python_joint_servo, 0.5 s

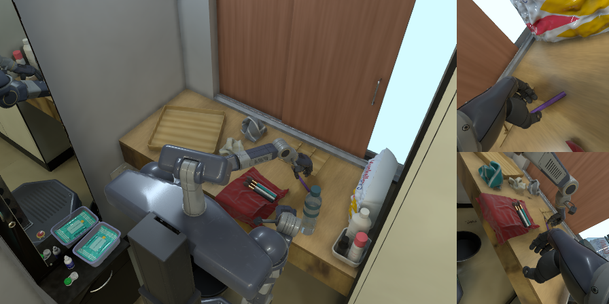R joints -35 5 29 135 15 -100 -19, 368 -108 914, 7 5 -100, 85 53 9, 40, tips 15 19 124, 21 74 126, 4 74 125, -12 75 122, -28 77 109. L joints -5 68 -54 30 50 -49 -3, 705 -25 835, 1 -1 -100, -86 51 -1, 26, tips 15 -26 124, 22 -67 126, 4 -67 125, -13 -67 122, -28 -70 109. Torso joints 551. Base. Camera -453 -498 2235, 55 43 -72, 60 -80 -1
right.servo_j([-0.605, 0.088, 0.508, 2.355, 0.270, -1.753, -0.328])
right.gripper.move(0.040)
right.move_thumb(0.015, 0.019, 0.124)
right.move_index(0.021, 0.074, 0.126)
right.move_middle(0.004, 0.074, 0.125)
right.move_ring(-0.012, 0.075, 0.122)
right.move_little(-0.028, 0.077, 0.109)
left.servo_j([-0.085, 1.183, -0.935, 0.516, 0.878, -0.855, -0.059])
left.gripper.move(0.026)
left.move_thumb(0.015, -0.026, 0.124)
left.move_index(0.022, -0.067, 0.126)
left.move_middle(0.004, -0.067, 0.125)
left.move_ring(-0.013, -0.067, 0.122)
left.move_little(-0.028, -0.070, 0.109)
torso.move(0.551)
base.move(0.000, 0.000, 0.000)

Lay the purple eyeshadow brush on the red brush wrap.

right.move_thumb(0.015, 0.019, 0.125)
right.move_index(0.021, 0.075, 0.125)
right.move_middle(0.004, 0.075, 0.126)
right.move_ring(-0.013, 0.075, 0.122)
right.move_little(-0.027, 0.077, 0.109)
left.servo_j([-0.112, 1.162, -0.922, 0.452, 0.885, -0.797, -0.096])
left.move_thumb(0.015, -0.027, 0.124)
left.move_index(0.021, -0.067, 0.126)
left.move_little(-0.028, -0.069, 0.109)
